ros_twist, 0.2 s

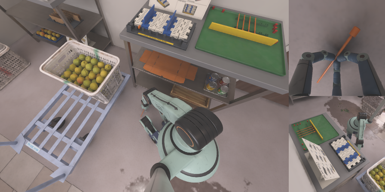R 343 -14 12, 0 0 -100, -83 -55 -1, 4, tips 0 -13 132, 7 5 132, -7 4 132. Base. Head -34 68. Camera 71 178 1237, 32 -21 -92, -55 -83 0

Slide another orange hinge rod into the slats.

twist: {linear: {x: 0.000, y: 0.002, z: 0.003}, angular: {x: 0.00, y: 0.00, z: 0.00}}
gripper: {position: 0.000}
thumb: {thumb_x: 0.000, thumb_y: 0.000, thumb_z: 0.000}
index: {index_x: 0.000, index_y: 0.000, index_z: 0.000}
middle: {middle_x: 0.000, middle_y: 0.000, middle_z: 0.000}
cmd_vel: {linear: {x: 0.000, y: 0.000}, angular: {z: 0.00}}
head: {pan: 0.00, tilt: 0.00}
